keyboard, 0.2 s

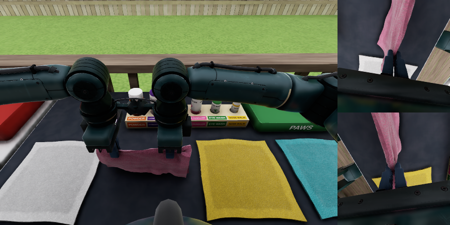R 3 355 245, 0 100 0, 2 0 100, 7. L -138 354 246, 0 100 0, -1 0 -100, 5. Base. Head 0 42. Camera 481, 0 67 74, 100 0 0

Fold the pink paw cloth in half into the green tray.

R> r17 x2 L> r16 w1 x1
